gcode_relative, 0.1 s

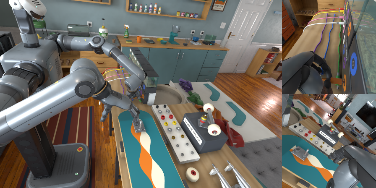R 444 -421 1175, 0 0 -100, 100 0 0, 96, tips 17 -13 122, 29 106 123, 6 107 125, -18 107 121. L 614 -35 974, 56 3 -83, 47 -83 29, 0, tips 15 -38 107, 24 -54 110, 6 -45 64, -14 -43 57. Base. Camera 393 -826 1570, 24 79 -56, 97 -21 12

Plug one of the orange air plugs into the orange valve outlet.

T2 G91 G1 X0.0 Y0.0 Z0.0 A0.0 B0.0 C0.0 S0.5
